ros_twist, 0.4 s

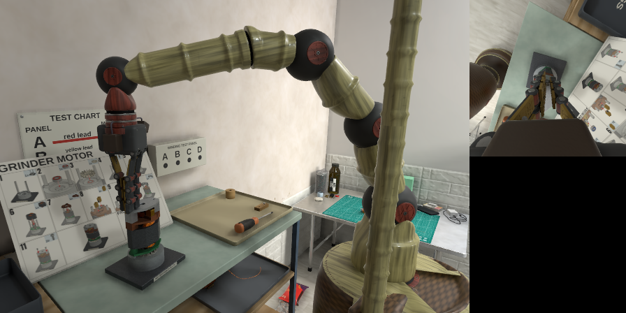R 388 557 189, 0 0 -100, 80 60 0, 8. Camera -244 781 440, 74 -64 -22, -65 -76 0

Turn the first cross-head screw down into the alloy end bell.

twist: {linear: {x: 0.015, y: 0.002, z: 0.000}, angular: {x: 0.00, y: 0.00, z: -2.24}}
gripper: {position: 0.000}
